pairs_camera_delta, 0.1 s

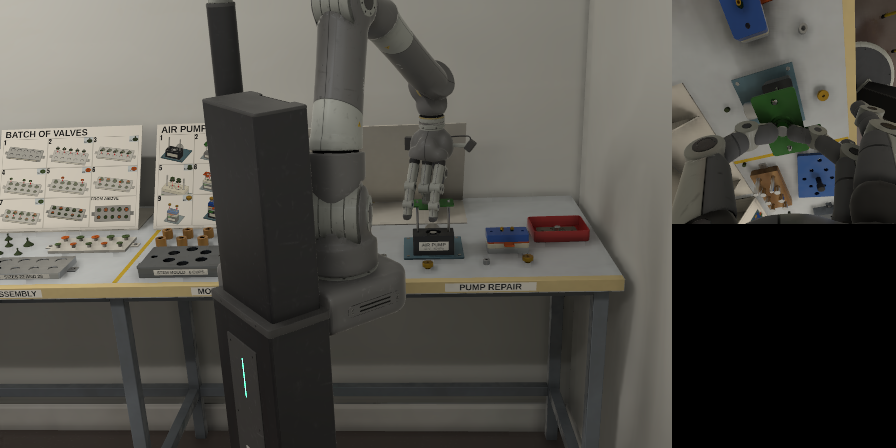R 229 -56 1868, 5 94 33, -40 32 -86, 10, tips 0 -19 157, 30 95 176, 0 14 160, -30 97 176. Base. Camera 1521, -5 -94 -33

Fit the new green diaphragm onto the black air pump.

position x=+1 y=+5 z=+2 grip=-10 thumb thumb_x=+0 thumb_y=+8 thumb_z=-4 index index_x=+0 index_y=+0 index_z=+0 middle middle_x=+0 middle_y=-13 middle_z=-7 ring ring_x=+0 ring_y=-1 ring_z=+0 | base forward=+0 left=+0 turn_left=+0.0
